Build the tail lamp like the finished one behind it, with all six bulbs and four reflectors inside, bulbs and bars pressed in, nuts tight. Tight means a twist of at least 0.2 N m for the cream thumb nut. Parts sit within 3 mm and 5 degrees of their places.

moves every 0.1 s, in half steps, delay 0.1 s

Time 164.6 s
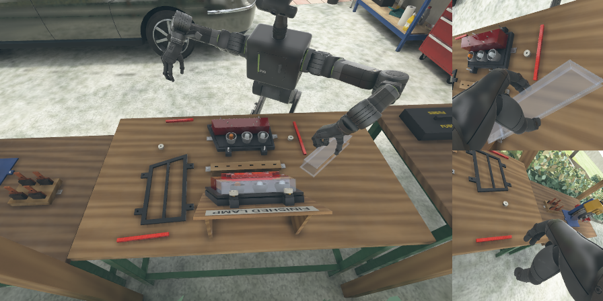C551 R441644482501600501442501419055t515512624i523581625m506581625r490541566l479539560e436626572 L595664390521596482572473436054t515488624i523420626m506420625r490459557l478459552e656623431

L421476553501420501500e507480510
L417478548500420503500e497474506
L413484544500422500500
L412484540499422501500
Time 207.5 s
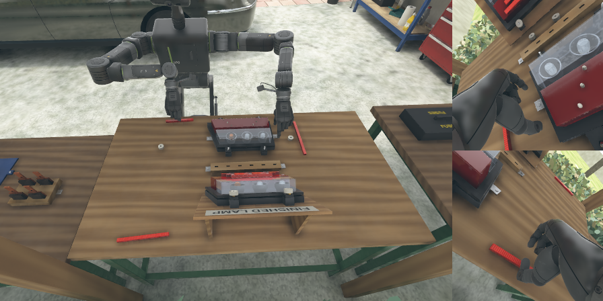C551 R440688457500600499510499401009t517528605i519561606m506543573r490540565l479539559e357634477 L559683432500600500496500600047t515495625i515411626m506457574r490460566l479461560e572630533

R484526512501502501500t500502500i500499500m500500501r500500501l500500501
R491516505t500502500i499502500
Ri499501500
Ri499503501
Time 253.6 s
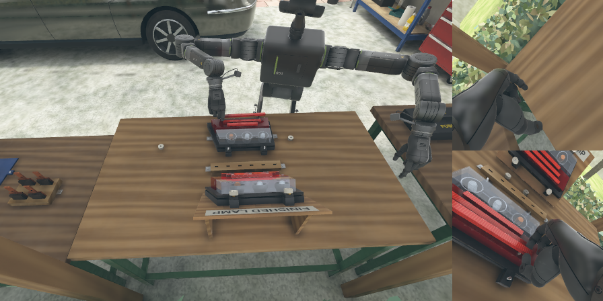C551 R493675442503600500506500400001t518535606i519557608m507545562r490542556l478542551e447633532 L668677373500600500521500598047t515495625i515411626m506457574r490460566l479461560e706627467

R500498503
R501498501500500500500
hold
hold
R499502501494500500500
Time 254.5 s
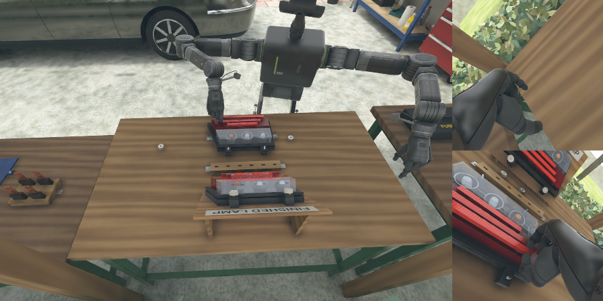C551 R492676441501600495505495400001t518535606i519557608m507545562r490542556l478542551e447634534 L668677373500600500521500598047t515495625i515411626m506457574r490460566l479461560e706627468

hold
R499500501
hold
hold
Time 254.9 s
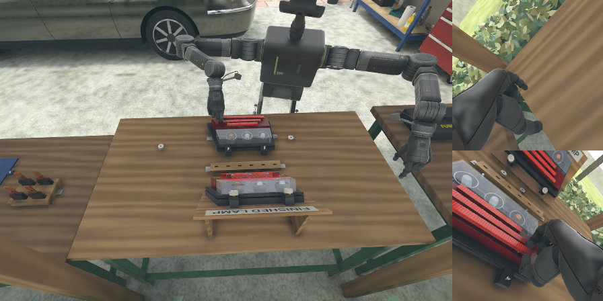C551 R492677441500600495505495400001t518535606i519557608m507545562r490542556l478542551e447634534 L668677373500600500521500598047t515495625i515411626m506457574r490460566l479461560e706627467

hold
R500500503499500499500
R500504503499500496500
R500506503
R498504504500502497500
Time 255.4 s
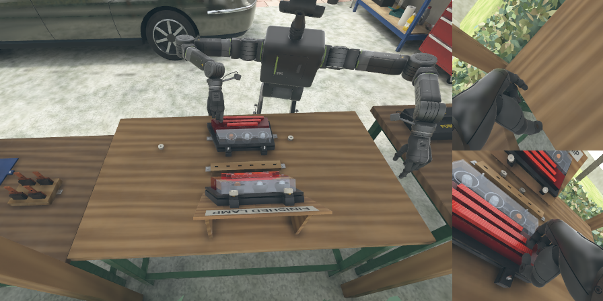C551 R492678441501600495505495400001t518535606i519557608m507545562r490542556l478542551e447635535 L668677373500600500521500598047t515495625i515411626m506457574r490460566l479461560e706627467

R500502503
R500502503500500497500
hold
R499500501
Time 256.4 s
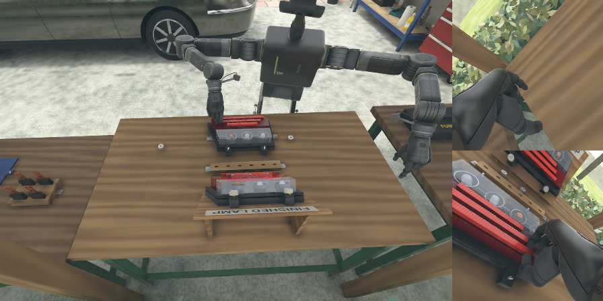C551 R492679441503600495505495400002t518535607i519557608m507545562r490543556l478542551e447635535 L668677373500600500521500598047t515495625i515411626m506457574r490460566l479461560e706627467

Rt500498500r500499500
Rt500498500i500503500
Rt500497500
Rt500497500i499503500
Rt500499500i499503500m500499503r500499502l500498502
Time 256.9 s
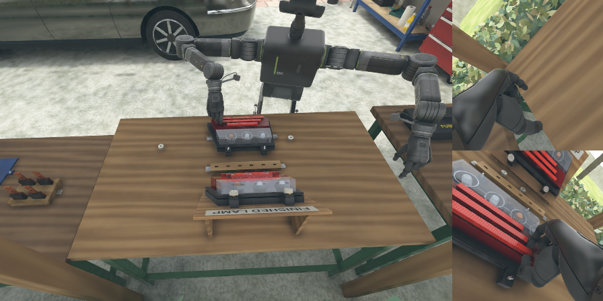C551 R492679441503600495505495400007t518531606i518560608m507545562r490542556l478542551e447635535 L668677373500600500521500598047t515495625i515411626m506457574r490460566l479461560e706627467

Rm500498507r500499506l500499503
Rm500499508r500499505l501498506
Rm500499507l500500504
Rm499500505r500500502l500499502
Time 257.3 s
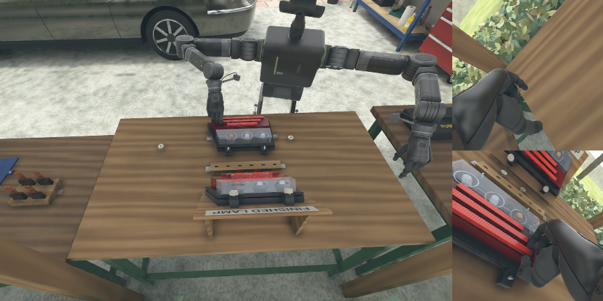C551 R492679441503600495505495400007t518531606i518563608m507543570r490540561l478540556e447635535 L668677373500600500521500598047t515495625i515411626m506457574r490460566l479461560e706627467

Rr500500502l500500502
Rm500500502
R500488503r500500502
R500474503r500500502l500500502
R500460503m500501501r500500502
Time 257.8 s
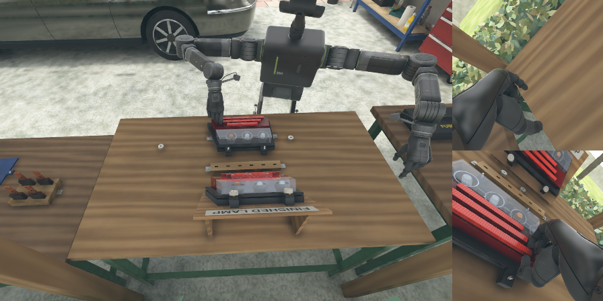C551 R492677441503600495505495400007t518531606i518563608m507543574r490540564l478540558e447635535 L668677373500600500521500598047t515495625i515411626m506457574r490460566l479461560e706627467

R500452503r500500502
R500460503l501499501
R500478503
hold
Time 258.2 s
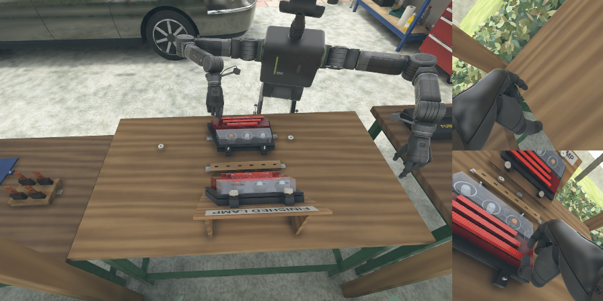C551 R492670442503600495505495400007t518531606i518563608m506544574r490540566l479539560e447633534 L668677373500600500521500598047t515495625i515411626m506457574r490460566l479461560e706627467

hold
hold
Rt512507502i500505503m500499504r500500501
Rt533521500i497536510m498509530r499500517l500499504
Rt544538490i504565500m496551551r496527548l496507529
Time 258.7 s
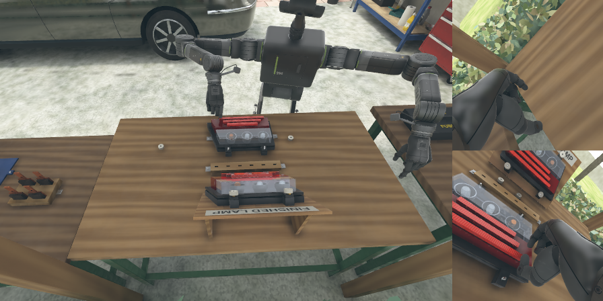C551 R492670442503600495505495400005t531537609i517572614m506543583r490539570l479539561e447633534 L668677373500600500521500598047t515495625i515411626m506457574r490460566l479461560e706627467

Rt536551476i508566489m498597532r490578547l488542544
Rt510553467i508545480m500596500r493598517l478576525
Rt493539472i507519486m502559480r496576488l483575497
Rt495519483i503504496l494542486
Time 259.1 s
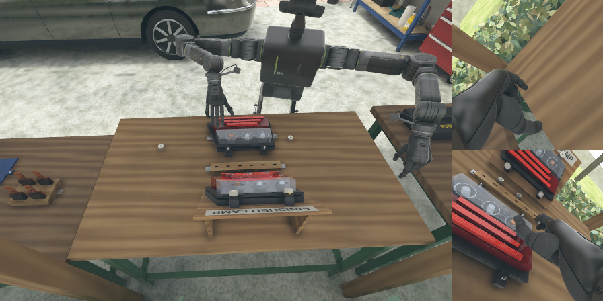C551 R492670442503600495505495400031t564596578i524640600m504644611r482632609l460606598e447633534 L668677373500600500521500598047t515495625i515411626m506457574r490460566l479461560e706627467

Rt496504498i499489510m500501499r500510491l500511493
Rt498486510i491460526m499463518r501481511l501493506
Rt487471515i490430527m500414506r504429513l507460514
Rt476458510i495422514m502405471r507404480l515428493
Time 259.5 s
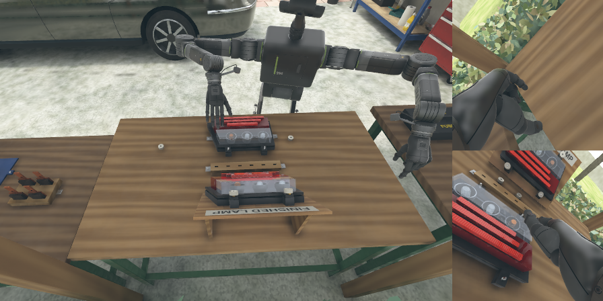C551 R492670442503600495505495400002t556590584i517605624m504608625r484615617l461605599e447633534 L668677373500600500521500598047t515495625i515411626m506457574r490460566l479461560e706627467

Rt467456497i500443501m503435453r506425454l516432466
Rt475469495i501474496r504468452l506461460
Rt485485494i500491498r501495477l505491472
Rt493497496i500498499m500499494r500500492
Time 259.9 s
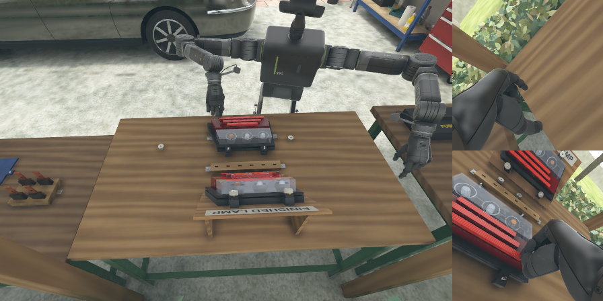C551 R492670442503600495505495400000t525547583i517551625m506543579r490540569l476538564e447633534 L668677373500600500521500598047t515495625i515411626m506457574r490460566l479461560e706627467

R501496501497498500500t497499498i500498499m500500495r500500497l501500495
R513486502494482500500t498498499i500498499l501500498
R528476504492466497500i500499500
R549476507488448492500i500501501
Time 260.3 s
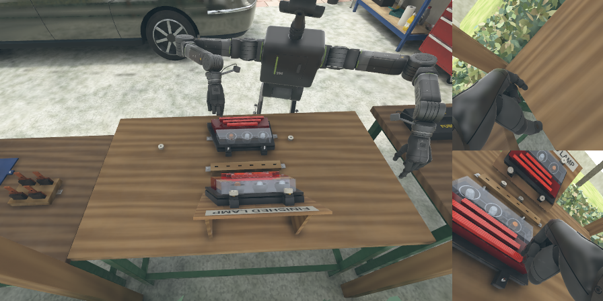C551 R495667441504600492516491402000t522544580i517547624m506543574r490540566l478538560e447633535 L668677373500600500521500598047t515495625i515411626m506457574r490460566l479461560e706627467

R566484507485438489500
R579494507484432488500i500501500e498496489
R580502505486432488500
R568512503488442490500i500499500
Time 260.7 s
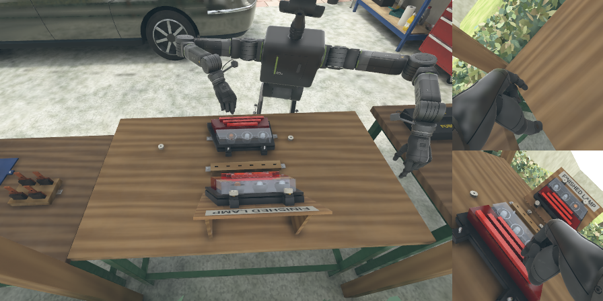C551 R510666442516598487555480419000t521544580i517548624m506543574r490540566l478538560e447633533 L668677373500600500521500598047t515495625i515411626m506457574r490460566l479461560e706627468

R551522502491454490500i500498500
R527518503495474491500i500499500
hold
R501498504499498499500i500501500
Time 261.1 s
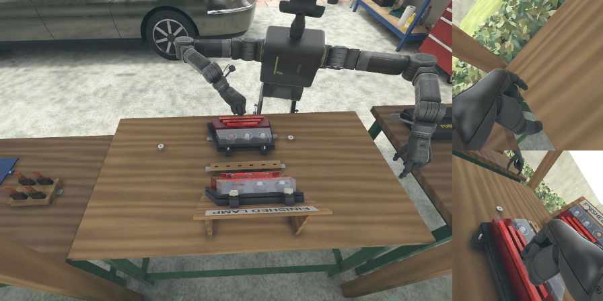C551 R517669442524596487570474434000t521544580i517547624m506543574r490540566l478538560e447634529 L668677373500600500521500598047t515495625i515411626m506457574r490460566l479461560e706627468

hold
hold
R500506503501500501500
R498514504i500502501
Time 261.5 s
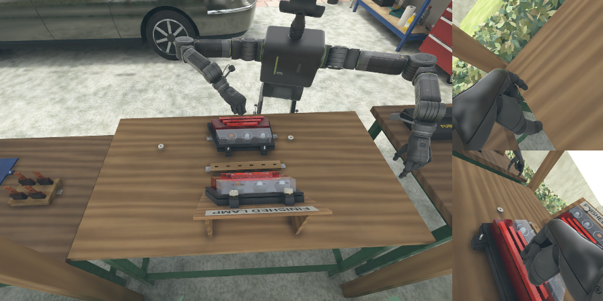C551 R517669442524596487570474434000t521544580i518546624m506543574r490540566l478538560e447634529 L668677373500600500521500598047t515495625i515411626m506457574r490460566l479461560e706627468

R498526504
R498532504
R500534503
R498540504i499502501
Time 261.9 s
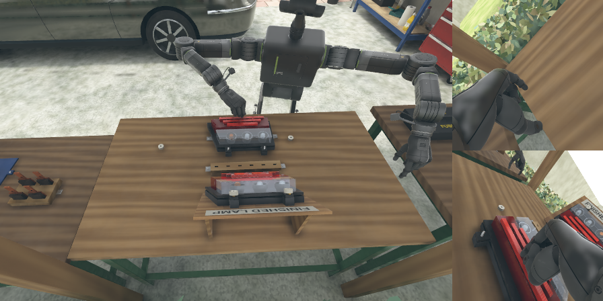C551 R517672442524596486570472434000t521544580i518546624m506543574r490540566l478538560e447635530 L668677373500600500521500598047t515495625i515411626m506457574r490460566l479461560e706627468

R498542504
R497536503506498503500
R499510501
R499482499i499502501
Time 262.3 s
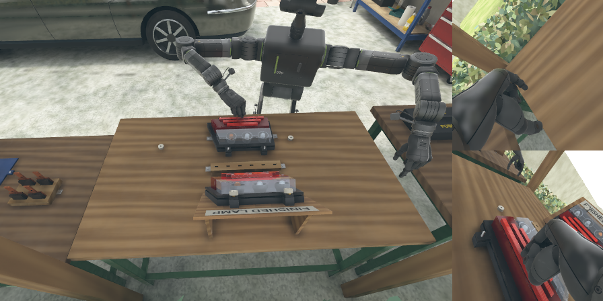C551 R517672443525596486570473434000t521544580i517548625m506543574r490540566l478538560e447635530 L668677373500600500521500598047t515495625i515411626m506457574r490460566l479461560e706627467

R501476483
R503480470e503484470
R503498476i500499500
R501508489
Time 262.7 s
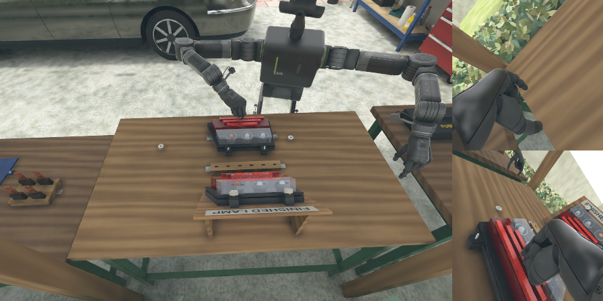C551 R517670438524596488571474434000t521544580i517548624m506543574r490540566l478538560e448633525 L668677373500600500521500598047t515495625i515411626m506457574r490460566l479461560e706627467

R499520499
R499532501
R499534501
R497540503
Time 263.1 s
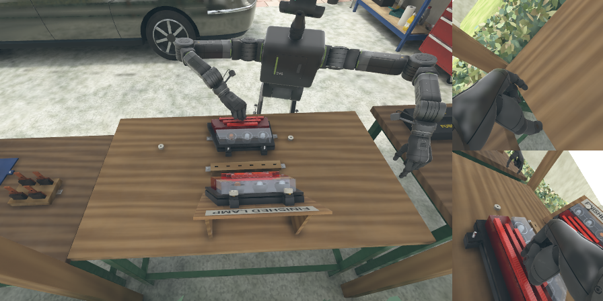C551 R517672437524596486570473434000t521544580i517546624m506543574r490540566l478538560e448634525 L668677373500600500521500598047t515495625i515411626m506457574r490460566l479461560e706627468

R497542503 L499500499
R497536503i500502501
R497510503
R497482500i500503501
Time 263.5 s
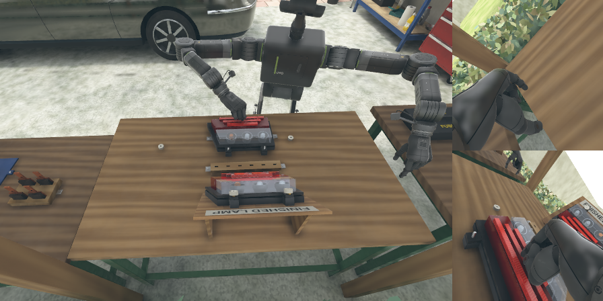C551 R517672438524596486570473434000t521544580i517548624m506543574r490540566l478538560e448635525 L668677373500600500521500598047t515495625i515411626m506457574r490460566l479461560e706627467

R502476485
R503478470
R503498476i499500500
R501510489
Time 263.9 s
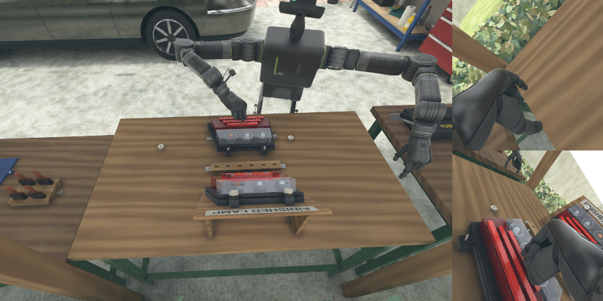C551 R517670433524596488571474434000t521544580i517548625m506543574r490540566l478538560e448633520 L668677372500600500521500598047t515495625i515411626m506457574r490460566l479461560e706627468

R499522499e502498496
R499530501
R499532501
R498542504i500501500
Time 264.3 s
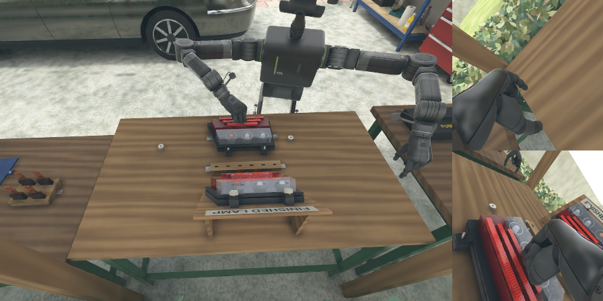C551 R518672432524596486570473434000t521544580i517547624m506543574r490540566l478538560e448633520 L668677373500600500521500598047t515495625i515411626m506457574r490460566l479461560e706627468

R497542503
R498536504i500502501
R498508504i500501500
R498480504
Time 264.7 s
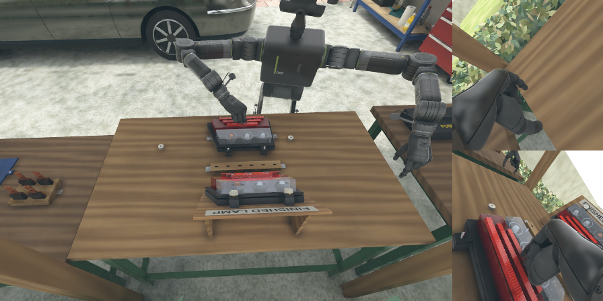C551 R517673433524596486570473434000t521544580i517548624m506543574r490540566l478538560e448634520 L668677373500600500521500598047t515495625i515411626m506457574r490460566l479461560e706627467

R501474501i499502501
Ri499502501
Ri500502501
Ri500501500
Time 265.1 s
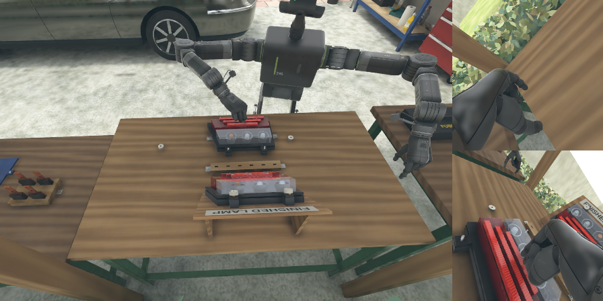C551 R518670433524596488571474434000t521544580i517548625m506543574r490540566l478538560e448633520 L668677373500600500521500598047t515495625i515411626m506457574r490460566l479461560e706627468

hold
R499492501
R499478501
R500472503i500502501
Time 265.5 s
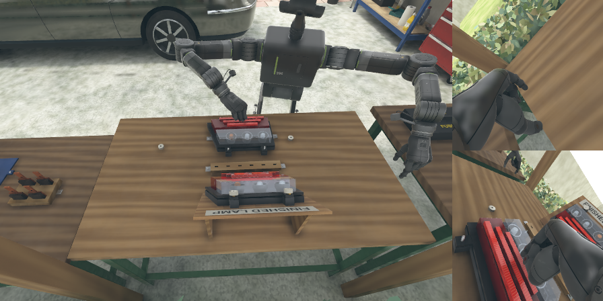C551 R517668433524596488571474434000t521544580i518546624m506543574r490540566l478538560e449633520 L668677373500600500521500598047t515495625i515411626m506457574r490460566l479461560e706627468

R500482503
hold
R499498501
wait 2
Rt499500508i498509502
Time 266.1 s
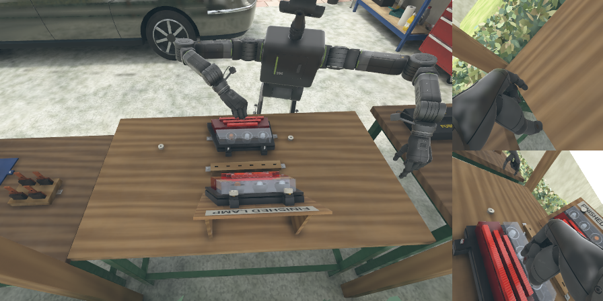C551 R517666433524596488571474434000t521544580i518548625m506543574r490540566l478538560e449632520 L668677373500600500521500598047t515495625i515411626m506457574r490460566l479461560e706627468

Rt498492529i497528504
Rt495467543i497546502
Rt495449534i499550497l501500500
Rt496454516i500536495
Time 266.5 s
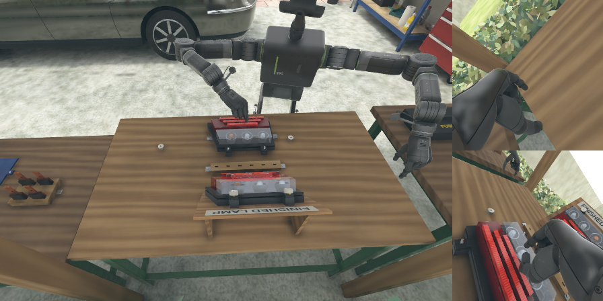C551 R517666433524596488571474434033t517517623i515588628m506543574r490540566l478539560e449632520 L668677373500600500521500598047t515495625i515411626m506457574r490460566l479461560e706627468

Rt499471501
Rt499488498
hold
R501498501499498501500t500504501i500497501
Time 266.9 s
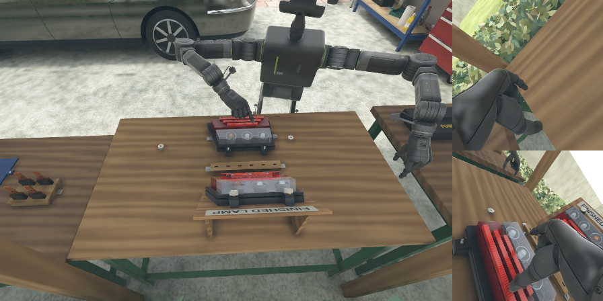C551 R517666433524596488571474434071t515489623i515606624m506543574r490540566l478538560e449632520 L668677373500600500521500598047t515495625i515411626m506457574r490460566l479461560e706627468

R518496499498484507500t500510501i500491502
R541494498498468513500t500514501i500489502e514482450
R570494493495458515500t500512500i500488500e525478423
R590496491492454518500t500510500i500489500e534478410
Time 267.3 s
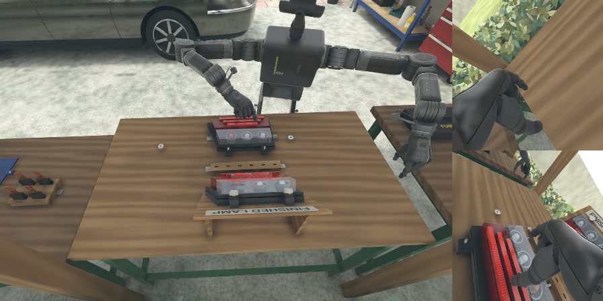C551 R524665432519598490583479448051t515502625i515593626m506543574r490540566l479538560e451629511 L668677373500600500521500598047t515495625i515411626m506457574r490460566l479461560e706627468

R609500492491450519500t500511500i500490500e547480395
R618502493488446519500t500513500i500488500e560480388
R623508493486444518500t500511500i500489500e569480391
R622518492484446515500t500510500i500489500
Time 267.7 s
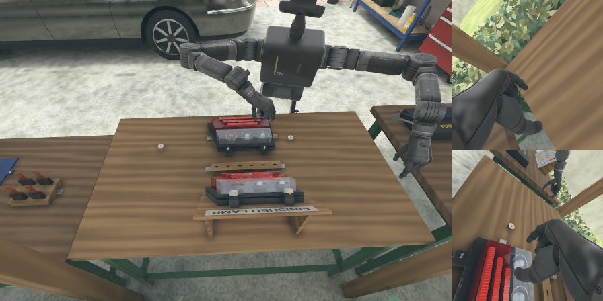C551 R547666429510599488598488483031t515516625i515579626m506543574r490540566l479538560e462625490 L668677373500600500521500598047t515495625i515411626m506457574r490460566l479461560e706627468

R618528493482448513500t500502499i500496499l500501500
R611542494481450512500t501515497i502484497m500500498r500501498l501501498e585512412
R595558495483456511500t500501500i500498500m500500501r500501500l501500500e576522429
R572570496484462506500t501507499i501492499m499500500e563530445
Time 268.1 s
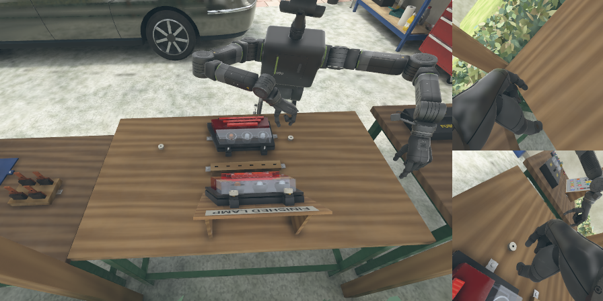C551 R569674427506598479598498518014t516526623i516566624m506543573r490541565l479539559e478627472 L668677372500600500521500598047t515495625i515411626m506457574r490460566l479461560e706627468

R545570499491476502500t500495501i499505501m500500501r500500501l500500501
R520558501494488500500t500497501
R504534502
hold
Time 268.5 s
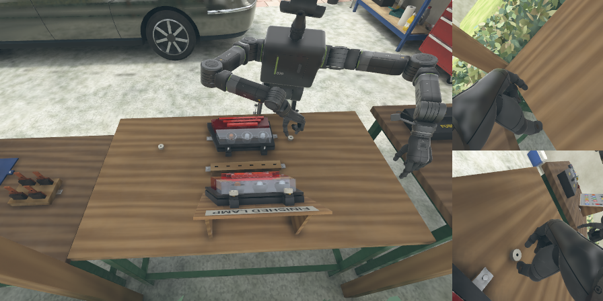C551 R576686426508597475596500530020t515522624i515571625m506543574r490541566l479539560e483633467 L668677372500600500521500598047t515495625i515411626m506457574r490460566l479461560e706627468

R499500501500500500500
R499498501
hold
R499504501
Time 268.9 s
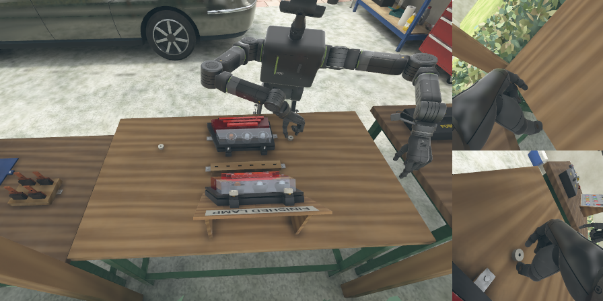C551 R576687426508597475596500530021t515522625i515571625m506543574r490541566l479539560e483633467 L668677373500600500521500598047t515495625i515411626m506457574r490460566l479461560e706627468

R497514503
R498524504
R500524503
R500518503
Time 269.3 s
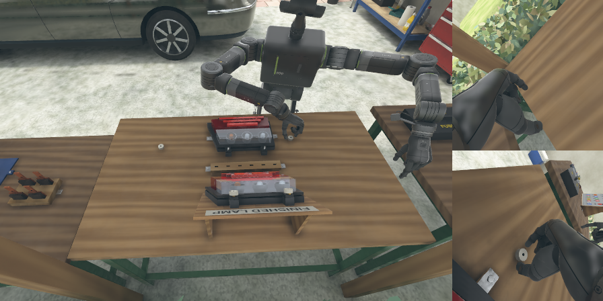C551 R576691426508597475596500530021t515522625i515571625m506543574r490541566l479539560e483636467 L668677373500600500521500598047t515495625i515411626m506457574r490460566l479461560e706627468

R499508501
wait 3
Rt500504499i500498500
Rt500506500i500493500
Ri500489500
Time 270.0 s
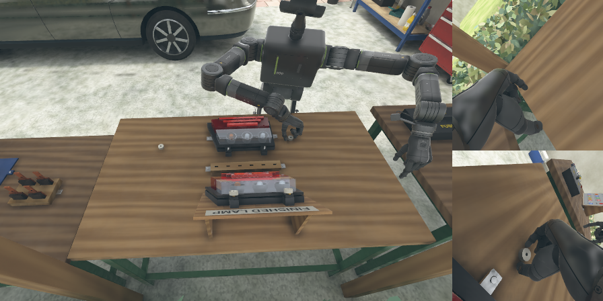C551 R576692426507597475596500530017t515525624i515570625m506543574r490541566l479539560e483636467 L668677373500600500521500598047t515495625i515411626m506457574r490460566l479461560e706627468

Rt500504500
Rt500505500i500495500
Rt500504499i500497499
Rt501510497i501491497m500500498r500500498l500500498
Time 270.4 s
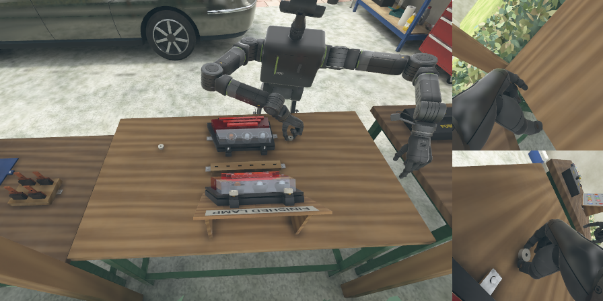C551 R576692426508597475596500530011t515527625i515563626m507543574r490541566l479539560e483636467 L668677373500600500521500598047t515495625i515411626m506457574r490460566l479461560e706627468

Rt502516495i503485495m500500497r500500497
R499498501t502517495i503483494m500500497l501500497
R499492501i503483494m500500497r500500497
R498486507m500500497r500500497l501501497
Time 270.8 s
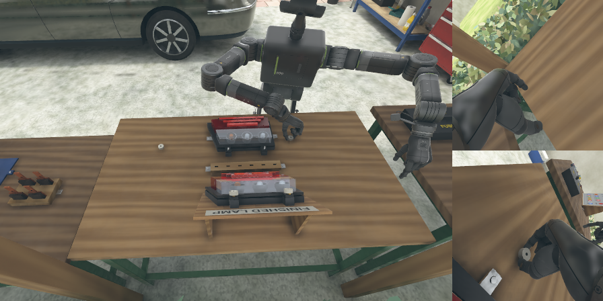C551 R576692426508597475596500530009t515529624i516563625m507544571r490541563l479539557e483636467 L668677373500600500521500598047t515495625i515411626m506457574r490460566l479461560e706627468

R502480523t501511497i502488496m500500497e496482504
R505480547t501507499i501493498m500500497r500500497l500500498e487476509
R501478578m500500497l500500498e476472519
R490474599m500500497r500501497l500500498e465470529
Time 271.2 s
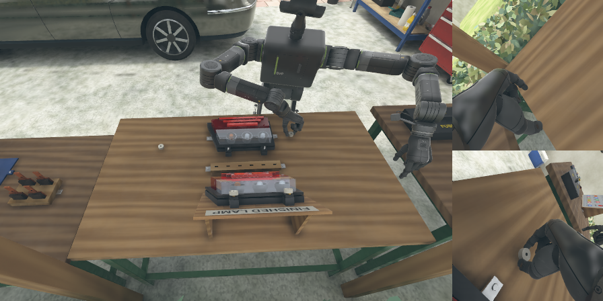C551 R577688435507597475596500529010t515528624i516563625m507544567r490540560l479540554e481632469 L668677373500600500521500598047t515495625i515411626m506457574r490460566l479461560e706627468

R464466603t500508498m500500497l500501498e448468547
R437464598m500501498e430476566
R409462572t500510497i501491497m500501498r500501498l500501499e418490585
R392462547t501511497i501489497l500501499e415504599
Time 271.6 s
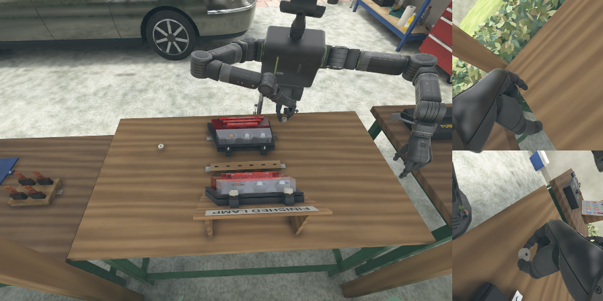C551 R566681453508596475596500529010t515528624i516563625m507544564r490542557l478541552e467627482 L668677373500600500521500598047t515495625i515411626m506457574r490460566l479461560e706627468

R384466521t501513496i502487496e426512600
R389472506t501514496i502486496r499501499e439516593
R405484497t502516496i503484495e460514572
R428492492t501516495i502483494
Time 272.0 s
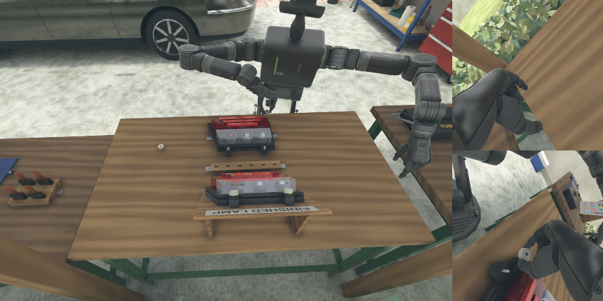C551 R545676456508596475596500529010t515529624i516563625m507545563r490543556l478542551e455630501 L668677373500600500521500598047t515495625i515411626m506457574r490460566l479461560e706627468

R459498494
R483498496t501511497i502488496
Rt500506499i501492498
hold
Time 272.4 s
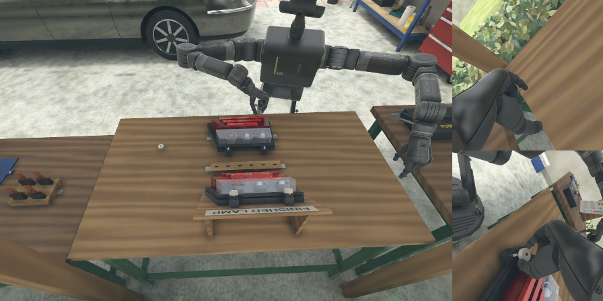C551 R540676455508597475596500530010t515528624i515562625m507545563r490543556l478542551e453631504 L668677373500600500521500598047t515495625i515411626m506457574r490460566l479461560e706627468

Rt501507498i501493498
R500502503t501508498
R500510503
R500516503499500499500
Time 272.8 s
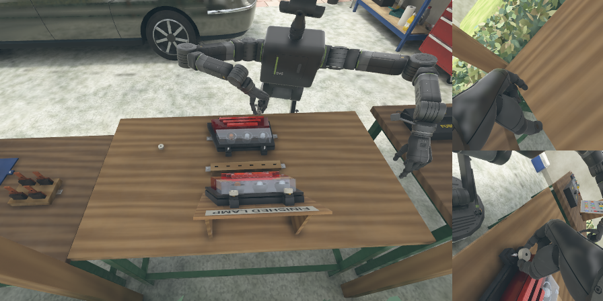C551 R540677455508597475596500530011t515528624i515563625m507545563r490543556l478542551e453631504 L668677373500600500521500598047t515495625i515411626m506457574r490460566l479461560e706627468

R500516503
R499512501
R499508501
R499508501
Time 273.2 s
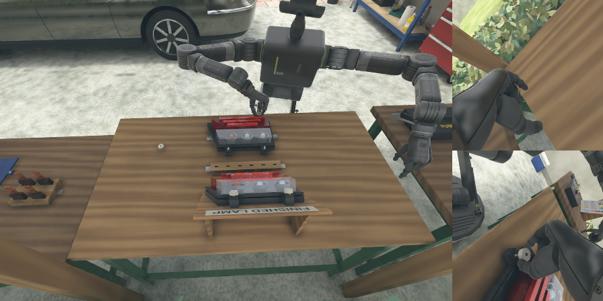C551 R540680455508596475596500530011t515528624i515563625m507545563r490543556l478542551e453633504 L668677373500600500521500598047t515495625i515411626m506457574r490460566l479461560e706627468

R500510503
R500510503
R499510501
R499506501
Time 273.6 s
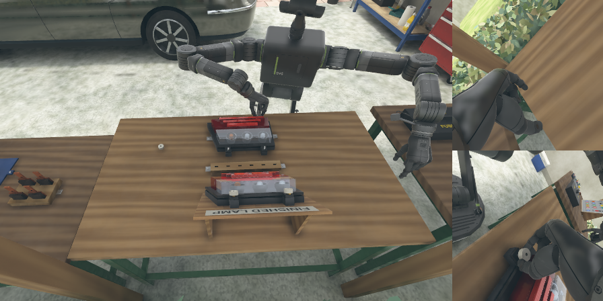C551 R540682455508596475596500530011t515528624i515563625m507545563r490543556l478542551e453634504 L668677373500600500521500598047t515495625i515411626m506457574r490460566l479461560e706627468

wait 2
Ri501492498r500500501
hold
Rt500506499i501494499
Rt500502500i500498500r500500499
Rt500499500i500501500
Rt500499500
Rt500498500i500502500
